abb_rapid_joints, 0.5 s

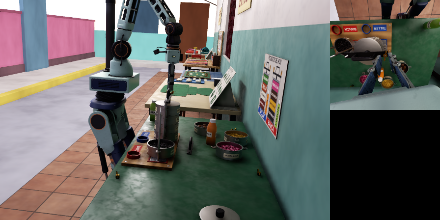R joints -12 7 -39 132 6 44 134, 328 -144 280, 0 0 -100, -25 97 0, 24. Torso joints 422. Base. Camera 496 -1684 548, -12 96 -25, 99 14 5
MoveAbsJ [-11.7,6.9,-39.2,131.5,6.1,43.6,133.9], vmax, fine, tool0;
g_MoveTo 24.3;
Set_torso [421.8];
Set_base [0.0,0.0,0.0];

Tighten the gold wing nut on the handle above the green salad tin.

MoveAbsJ [-4.4,6.3,-31.5,131.6,4.6,43.3,67.3], vmax, fine, tool0;
g_MoveTo 24.9;
Set_base [0.0,-0.1,0.0];
